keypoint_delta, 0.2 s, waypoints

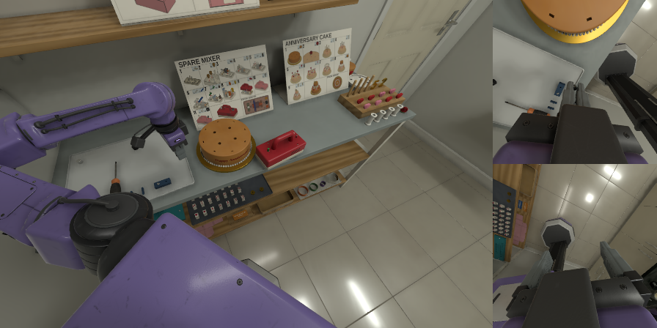R 423 249 13, 0 100 0, 86 0 -52, 94. L -220 469 368, -1 100 0, 63 0 -77, 8. Base. Head 31 55. Camera 625, 0 82 57, 100 0 0

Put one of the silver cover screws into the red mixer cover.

R500500500500500500500500500 L568496519500500508504500491 B500500500 E499500
